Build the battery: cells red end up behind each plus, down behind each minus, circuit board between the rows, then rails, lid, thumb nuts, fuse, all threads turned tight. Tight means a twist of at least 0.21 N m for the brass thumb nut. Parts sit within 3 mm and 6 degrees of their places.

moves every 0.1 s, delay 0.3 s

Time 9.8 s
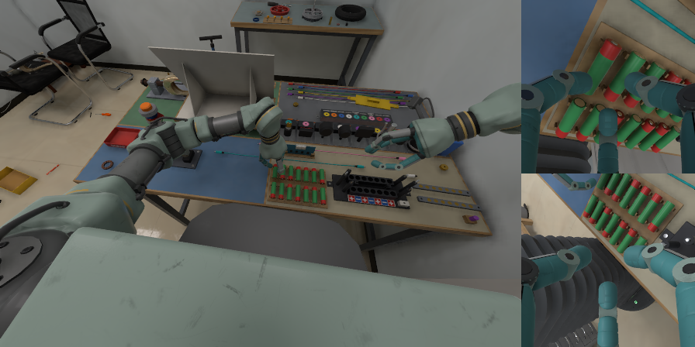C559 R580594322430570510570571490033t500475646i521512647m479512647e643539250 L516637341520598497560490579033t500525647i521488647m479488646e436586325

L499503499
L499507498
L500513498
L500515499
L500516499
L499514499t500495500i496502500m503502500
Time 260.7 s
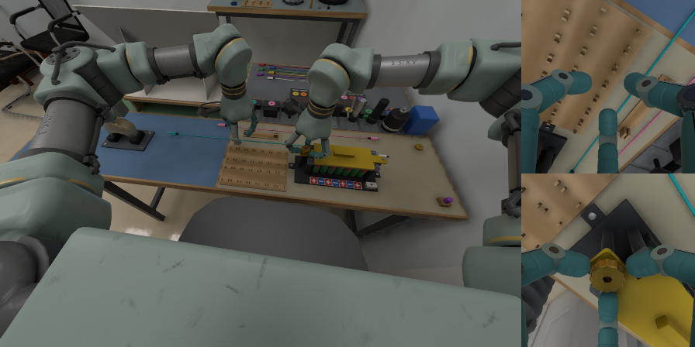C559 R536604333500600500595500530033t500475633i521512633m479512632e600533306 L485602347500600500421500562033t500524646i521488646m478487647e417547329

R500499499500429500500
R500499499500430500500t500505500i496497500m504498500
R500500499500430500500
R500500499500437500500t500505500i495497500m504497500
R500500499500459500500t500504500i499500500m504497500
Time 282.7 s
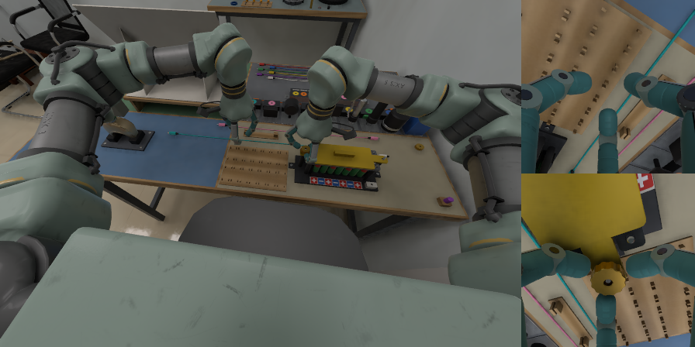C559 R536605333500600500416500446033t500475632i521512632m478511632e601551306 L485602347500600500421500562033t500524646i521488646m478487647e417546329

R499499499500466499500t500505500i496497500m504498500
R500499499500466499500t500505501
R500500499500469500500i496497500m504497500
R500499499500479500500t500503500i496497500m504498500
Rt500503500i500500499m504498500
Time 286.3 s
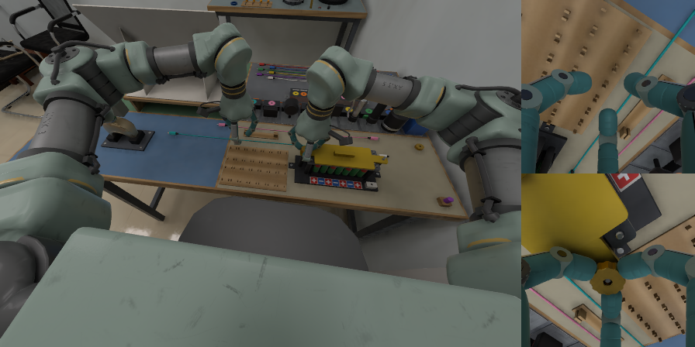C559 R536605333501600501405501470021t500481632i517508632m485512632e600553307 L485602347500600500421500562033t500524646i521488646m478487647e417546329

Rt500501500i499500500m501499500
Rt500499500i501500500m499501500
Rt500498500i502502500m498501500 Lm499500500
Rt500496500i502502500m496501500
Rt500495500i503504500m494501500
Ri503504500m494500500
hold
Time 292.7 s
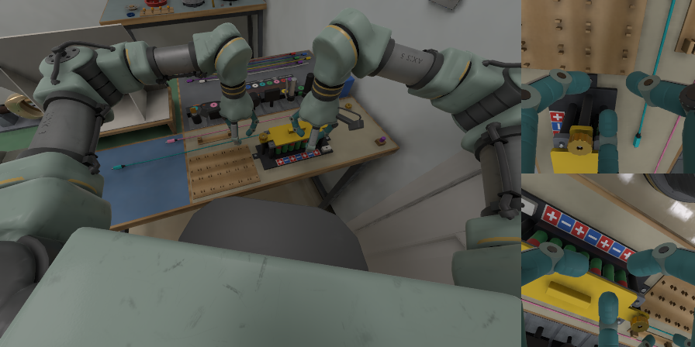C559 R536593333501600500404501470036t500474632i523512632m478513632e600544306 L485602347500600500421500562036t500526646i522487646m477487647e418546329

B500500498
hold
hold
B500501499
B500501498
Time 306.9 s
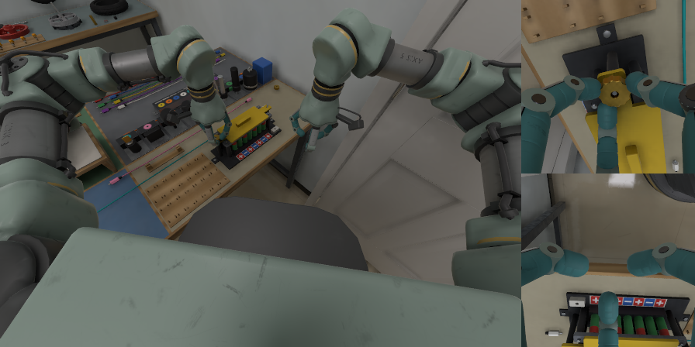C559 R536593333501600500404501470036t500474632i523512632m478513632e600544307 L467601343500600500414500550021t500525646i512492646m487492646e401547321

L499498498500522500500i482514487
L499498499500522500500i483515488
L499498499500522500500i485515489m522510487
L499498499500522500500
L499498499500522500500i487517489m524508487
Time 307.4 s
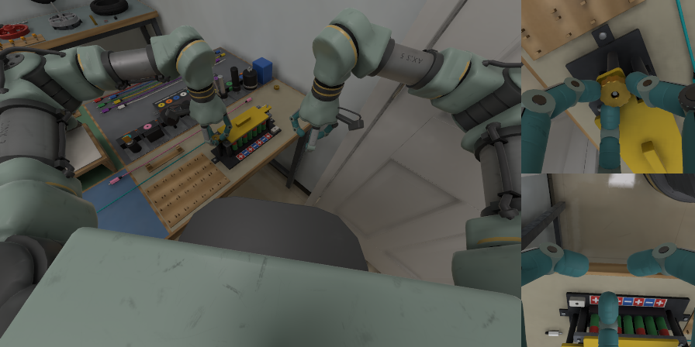C559 R536593333501600500404501470036t500474632i523512632m478513632e600544307 L466601343500600500431500573020t500525646i510491645m485495646e400545320

L499498498500517500500i488519489
L499498498500512500500i488521488m524506487
L499498498500509500500
L499498498500508500500i490522488m525503487
L498498498500508500500
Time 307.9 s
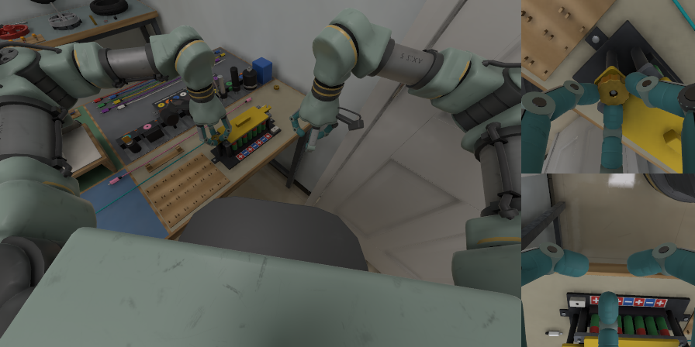C559 R536593333501600500404501470036t500474632i523512632m478513632e600544307 L466601343500600500455500589020t500525646i509489645m485497646e400543320

L498498498500508500500i491524488m525501487
L498498498500508500500
L500499499500497500500t499483492i492526488m526500487
hold
hold
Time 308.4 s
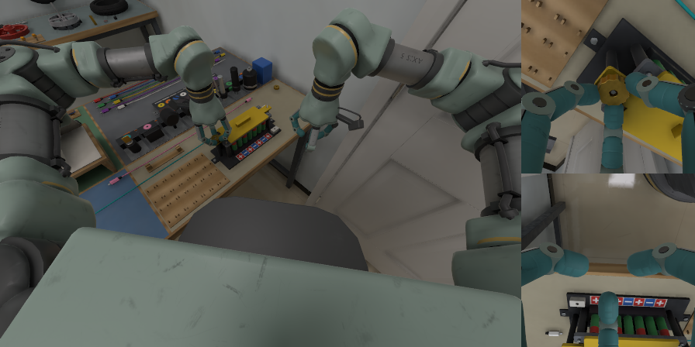C559 R536593333501600500404501470036t500474632i523512632m478513632e600544307 L466601343500600500465500594020t500525646i508489645m485497646e399542320

hold
Lt499483493m517508490
L500499500500500500500m508511494
Lt499482492m501511497
L500499500m500512497
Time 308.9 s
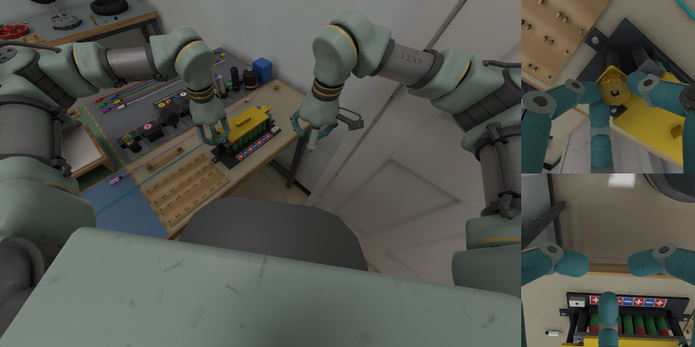C559 R536593333501600500404501470036t500474632i523512632m478513632e600544307 L466601343500600500461500592018t500526646i509491645m500488641e400543320

hold
Lt500488495i493512493m500507498
Lt500498499i499502499m501501499
L500499502500501500500t500501500i502499500m499499500
Lt500502500i504499500m497499500
Lt500504500i506500500m495499500
Lt500504500i506500500m494499500
Lt500501500
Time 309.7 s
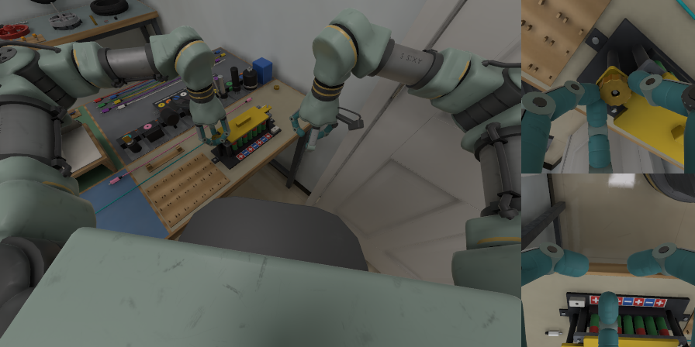C559 R536593333501600500404501470036t500474632i523512632m478513632e600544307 L466601343500600499462500592021t500528646i509488645m499487642e400543320

Lt500497500
Lt500494500i500501500
L500498499i499500500m501501500
hold
L499498500
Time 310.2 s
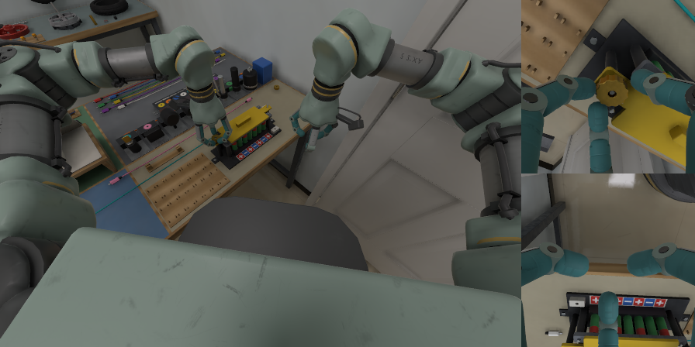C559 R536593333501600500404501470036t500474632i523512632m478513632e600544307 L466601343500600500462500592027t500528646i515488646m493485642e400543320

L499497500i498500500m502501500
L499494501
L500488500m503502500
L500477500i499501499m503502499
L501470499i499502499
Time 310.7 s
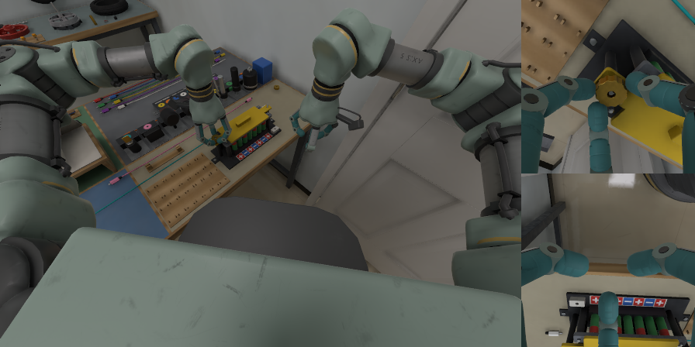C559 R536593333501600500404501470036t500474632i523512632m478513632e600544307 L466601343500600499462500592025t500526646i514487646m493485643e400542320

L501469499i506499500m491499502
L501475498t500501500i508498501m486499503
L500485498i508498501m485500503
L500493499i505499501m489500502
hold
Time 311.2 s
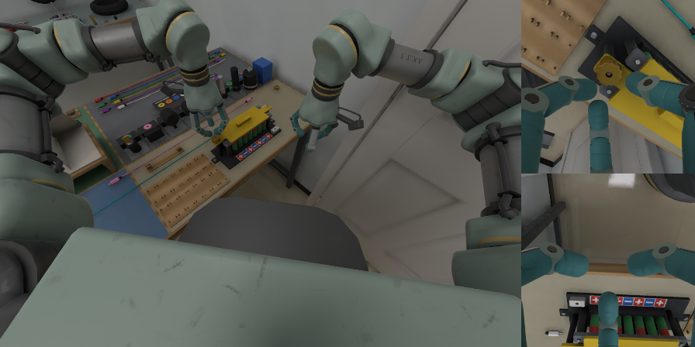C559 R536593333501600500404501470036t500474632i523512632m478513632e600544307 L466590344500600500462500592027t500526646i517487646m489486644e400536320

Li502500500m496500501
hold
Li501500500 B500500498
B502500491
B506501478
B510501464
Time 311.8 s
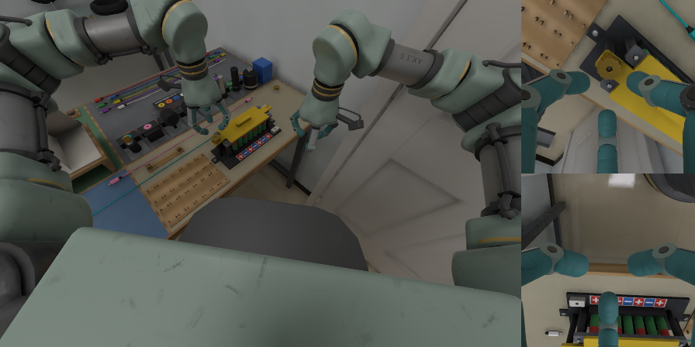C559 R536593333501600500404501470036t500474632i523512632m478513632e600544307 L466588344500600500462500592036t500526646i523487646m478487646e400535320

B512501452
B515501442
B517501433
B519501426
B519501422
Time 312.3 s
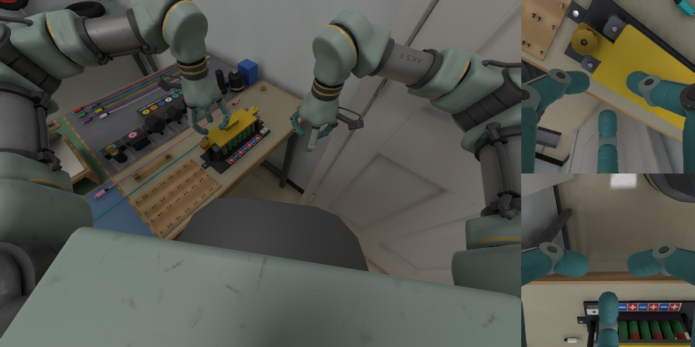C559 R536593333501600500404501470036t500474632i523512632m478513632e602544305 L466589344500600499462501592037t500526646i523487646m478487646e403535323

B520501420
B520501421
B519501424
B518501430
B516501437
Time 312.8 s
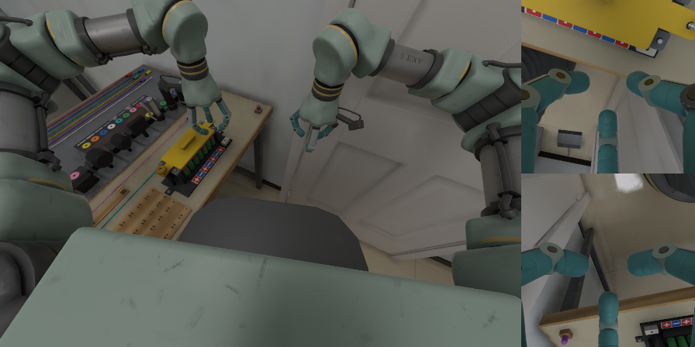C559 R536593333501600500404501470036t500474632i523512632m478513632e603544305 L466588344500600499462501592037t500526646i523487646m477487646e403535323

B514501446
B510501458
B507501471
B504500484
hold
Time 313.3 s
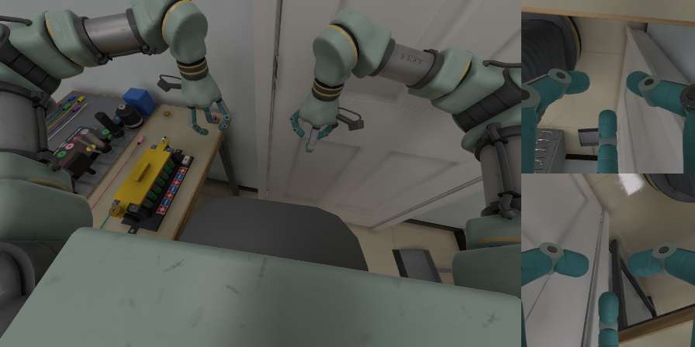C559 R536593332501600500404501470036t500474632i523512632m478513632e601544306 L466588343500600499462501592037t500526646i523487646m477487646e401535321

hold
hold
L489502505501490500500 B500500499
L476506513501479501500
L460511522502465501500
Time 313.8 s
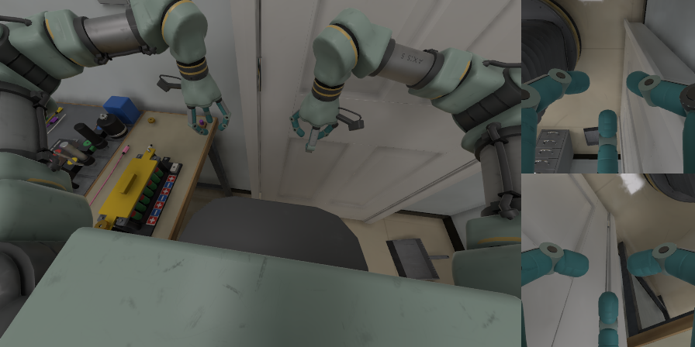C559 R536592333501600500404501470036t500474632i523512632m478513632e600544307 L466588344500600500462500592037t500526646i523487646m477487646e400535319

L449514527502455501500
L441516531503449501500
L439516532504446501500
L439516533504446500500
L439516533504446500500
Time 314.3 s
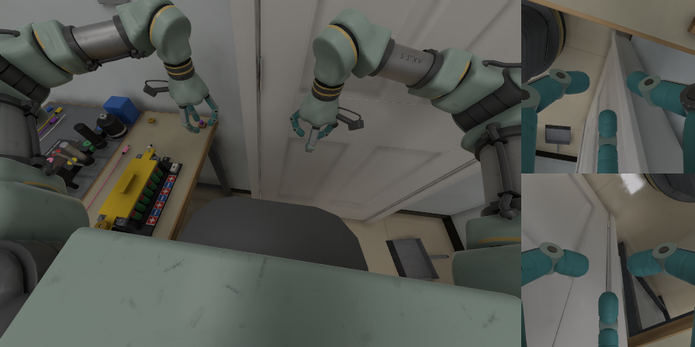C559 R536593333501600500404501470036t500474632i523512632m478513632e600544307 L451593352499600501424498566037t500526646i523487646m477487646e391540313

L439516533504446500500
L439516533505446500500
L439516533506446499500
L440516532506447499500
L441515532506448499500
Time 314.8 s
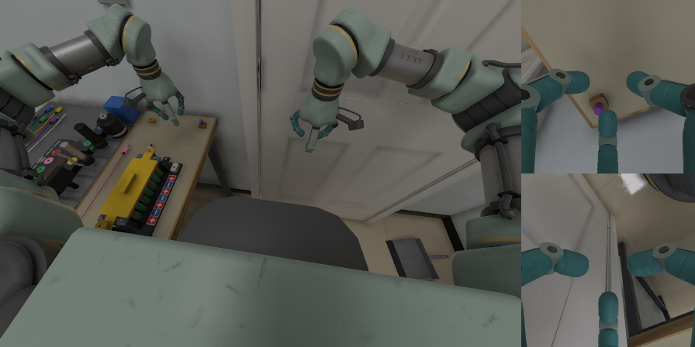C559 R536593333501600500404501470036t500474632i523512632m478513632e600544307 L422601368496600504401497485037t500526646i523487646m477487646e384547307

L445514530506451498500
L456511524505460498500
L470508516504472499500
L485503508502485500500
hold
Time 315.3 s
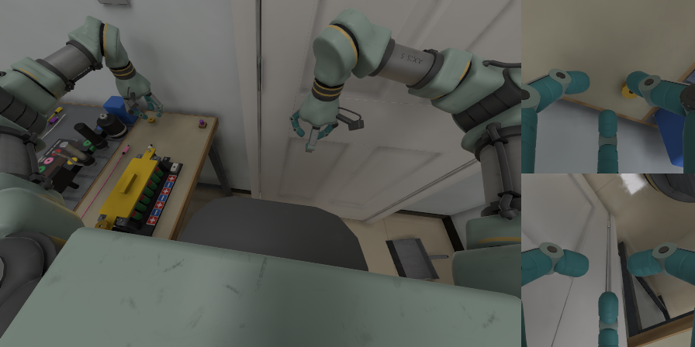C559 R536593333501600500404501470036t500474632i523512632m478513632e601544307 L394609383494599508445504417037t500526646i523487646m477487646e386552309

hold
hold
hold
L501505500
L500512501
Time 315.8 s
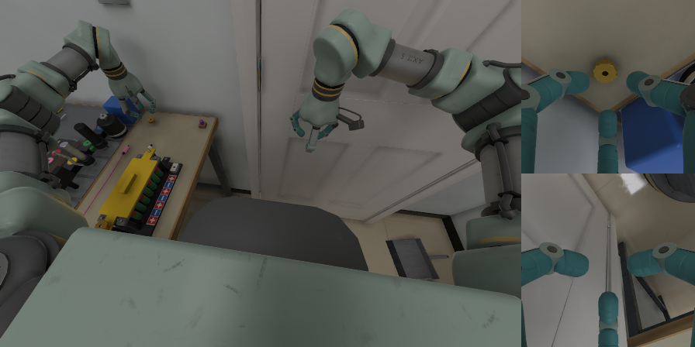C559 R536593333501600500404501470036t500474632i523512632m478513632e601544307 L388611387493599509461506408037t500526646i523487646m477487646e387553310

L500520502
L500523502
L500522502
L500517501
L500511500
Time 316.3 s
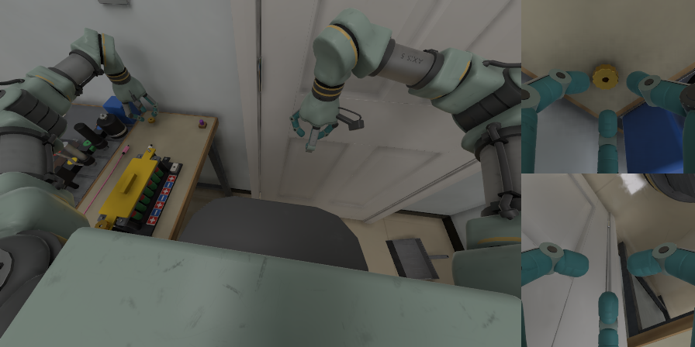C559 R536593333501600500404501470036t500474632i523512632m478513632e600544307 L388617388493599509461506408037t500526646i523487646m477487646e389556311

L501505499
L501501499
hold
hold
Lt500497500i497502500m503502500
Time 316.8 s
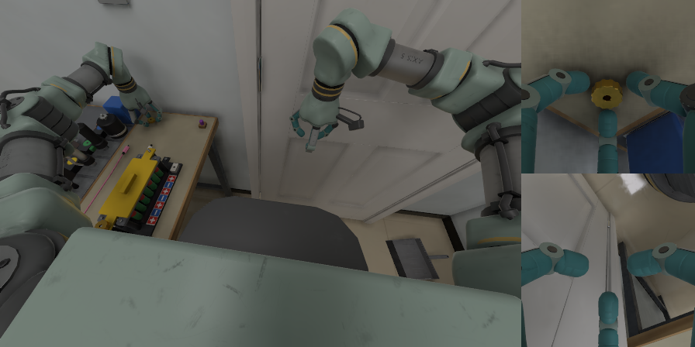C559 R536593333501600500404501470036t500474632i523512632m478513632e600544307 L388623388493599509461506408037t500526646i523487646m477487646e390559312

Lt500496500i496502500
Lt500496500m503502500
Lt500496500i496502500m504502500
Lt500496500i496502500m504502500
Lt500496500i496502500m504502500
Lt500498500i499501500m499500500
Lt500497498i495503497m505503497
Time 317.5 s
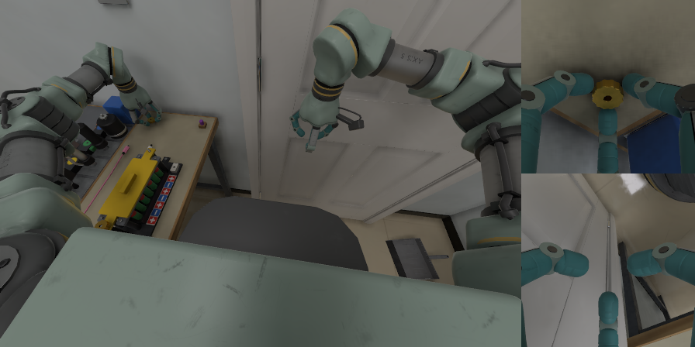C559 R536593333501600500404501470036t500474632i523512632m478513632e600544307 L388623389493599509461506408027t500522646i519489646m481489646e391559312

Lt500492496i489507494m511507494
Lt500491495i487508493m514508493
L501498498t500493497i491506496m510506496
Li491505496m509505496
hold
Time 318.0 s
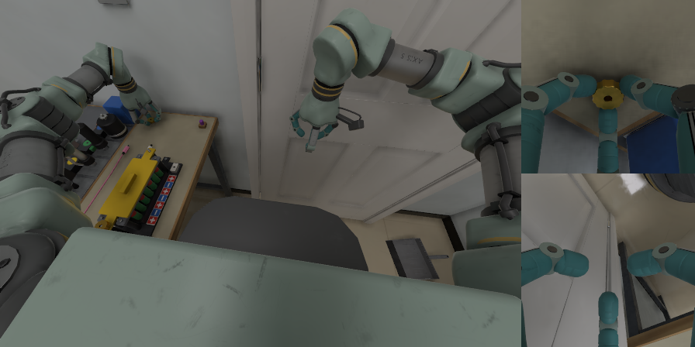C559 R536593333501600500404501470036t500474632i523512632m478513632e600544307 L388623389493599509461506408023t500520646i517490646m483490646e391560312

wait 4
L501497498
hold
hold
L501498498
hold
hold
L501495498
L501490498
L502481496
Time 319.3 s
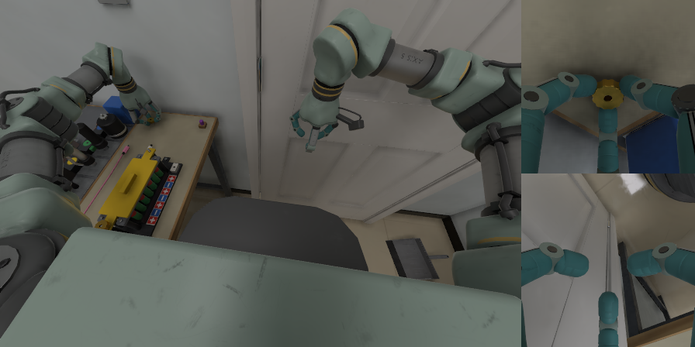C559 R536593333501600500404501470036t500474632i523512632m478513632e601544307 L388623388493599509461506408023t500520646i517490646m483490646e390559312

L504472492
L510464480500502500500
L516460466500504500500
L523461453500507500500
L526464444500508500500t500492497i489507495m510506496
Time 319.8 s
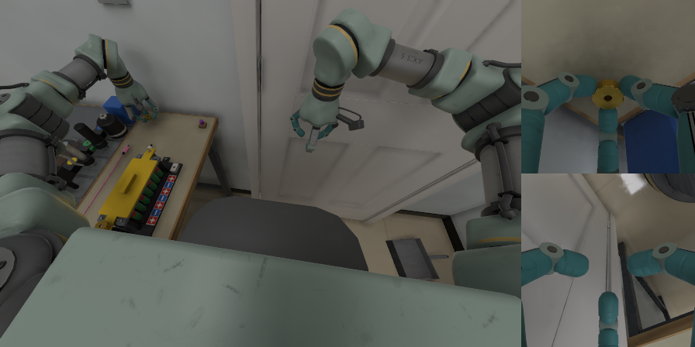C559 R536593333501600500404501470036t500474632i523512632m478513632e600544307 L389615386493599509461506408023t500520646i517490646m483490646e387555309

L529467440500508500500t500491496i488507494m512507494
L530468438499508499500t500489496i486508493m513508494
L531473437499508499500m513507493
L531479437499508499500
L530487439499508500500
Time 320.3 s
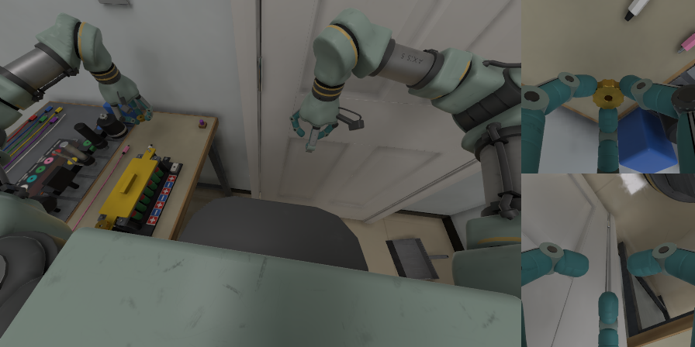C559 R536593333501600500404501470036t500474632i523512632m478513632e601544307 L400599362493599511450506413023t500520646i517490646m483490646e372549293

L527492444499508500500
L521496457499506500500
L514498472499504499500
L508499486
hold
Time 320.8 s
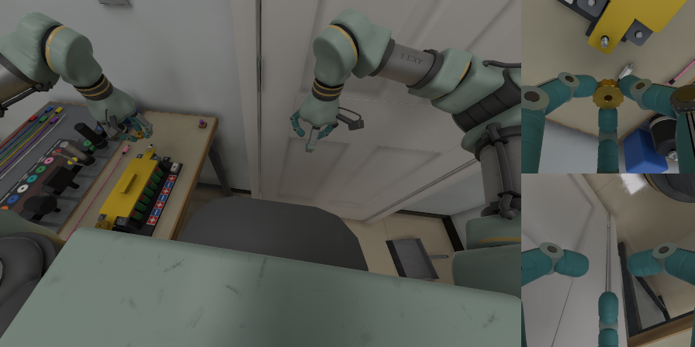C559 R536593333501600500404501470036t500474632i523512632m478513632e600544307 L413593336494599512440506420022t500519646i517490646m484490646e366547282

hold
hold
hold
L502498499498500502500
L503500499497500503500
L503503499496500503500
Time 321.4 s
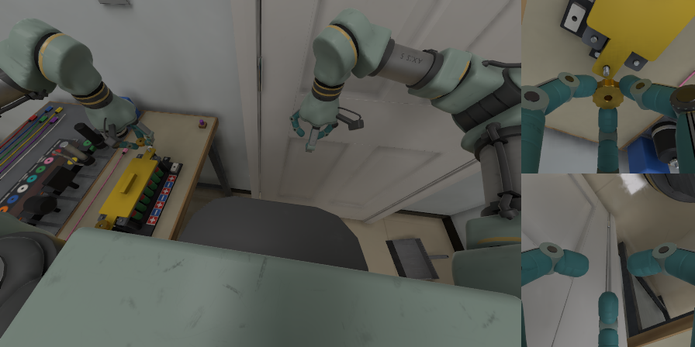C559 R536593333501600500404501470036t500474632i523512632m478513632e600544307 L414593333496599511439506421022t500519646i517490646m484490646e365547281

L502507499
L501508499499500501500
L501508499
L501505499
L501504498
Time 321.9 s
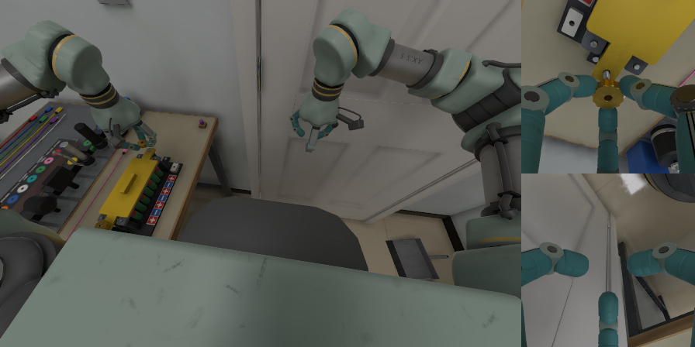C559 R536593333501600500404501470036t500474632i523512632m478513632e600544307 L415596333492600507439501421022t500519646i517490646m484490646e367548283

hold
L501500498
L501499499
L501500499
hold
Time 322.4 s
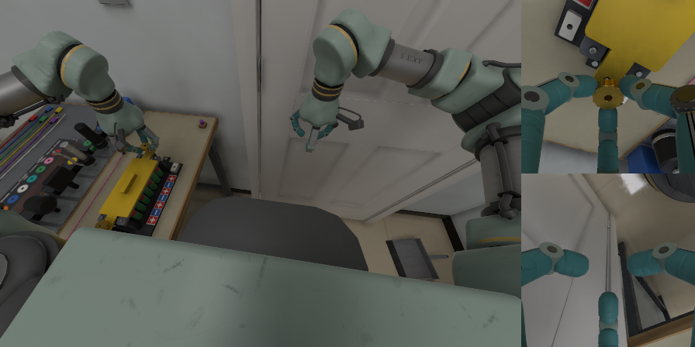C559 R536593333501600500404501470036t500474632i523512632m478513632e600544307 L415598333492599507439501421022t500519646i517490646m484490646e367548283

L501500500
L501500500
L500500499
L500501498
L501502498
L501502498
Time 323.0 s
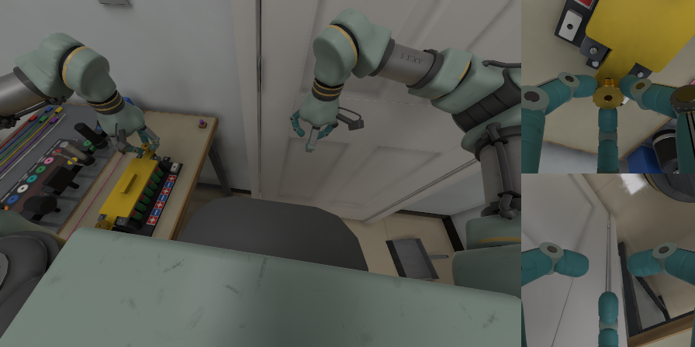C559 R536593333501600500404501470036t500474632i523512632m478513632e600544307 L415599333492599507439501421022t500519646i517490646m484490646e367549284

L501501499
hold
Lt500489494i487509493m512507494
hold
hold
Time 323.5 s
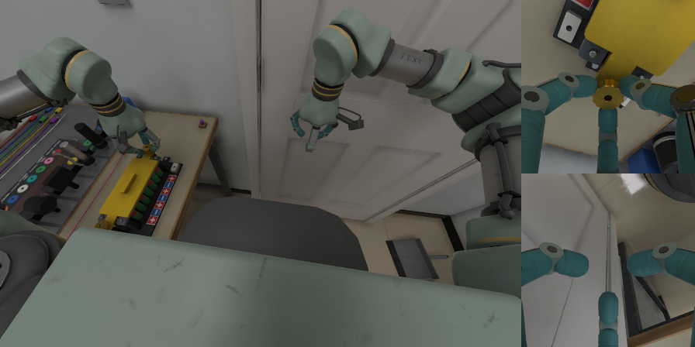C559 R536593333501600500404501470036t500474632i523512632m478513632e600544307 L415600333492599507439501421022t500519646i517490646m483490646e367549283

Lt500494498i493505497m506504498
Lt500500501i499500500m500501500
L501499498t500502501i501499500m499499500
Lt500503500i502499500m498499500
Lt500503499i503498499m497498499
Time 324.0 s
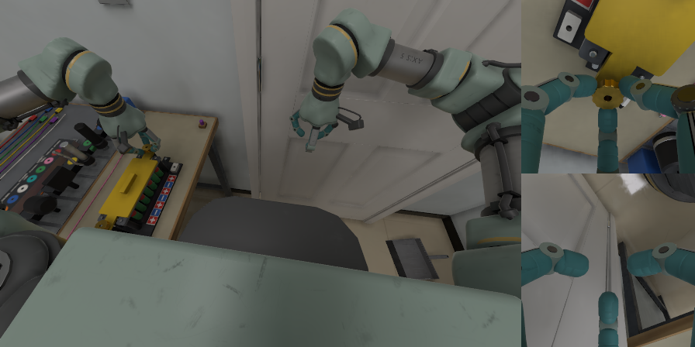C559 R536593333501600500404501470036t500474632i523512632m478513632e600544307 L415600333492599507439501421023t500519646i517490646m483490646e367549283

Lt500503499
Lt500502500
Lt500502500i502499500m499499500
L500498499499498499500i502499501m499499501e501496503
L500496499499493498500
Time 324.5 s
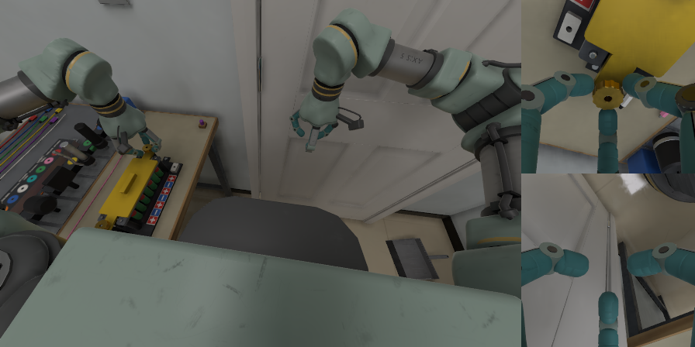C559 R536593333501600500404501470036t500474632i523512632m478513632e600544307 L415600333492599507439501421030t500523646i520488646m480488646e367549283

L499496499498489496500m499500501
L499497499498486496500
L499499499497486495500t500496500i496502500m504503500
L500500499497486496500
L501500499497489496500t500496501i496503500m505503500
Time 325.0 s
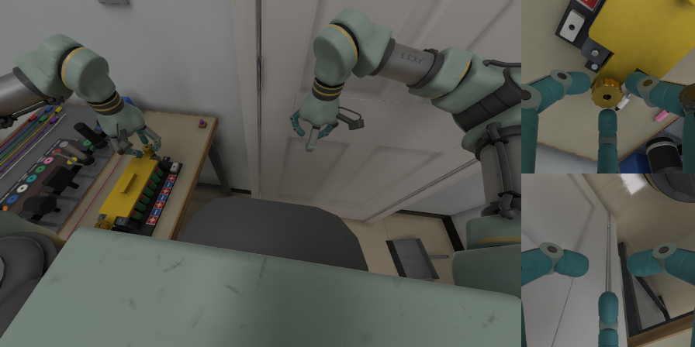C559 R536592333501600500404501470036t500474632i523512632m478513632e600544307 L415600333496600504449501414035t500525646i522487646m478487647e366548283

Lt500496501i496503500m504503500
Lt500496500i501500500m501500500
Lt500495500i501499500
Lt500499499i499500499m502501499
Lt500496498i492504497m508505496
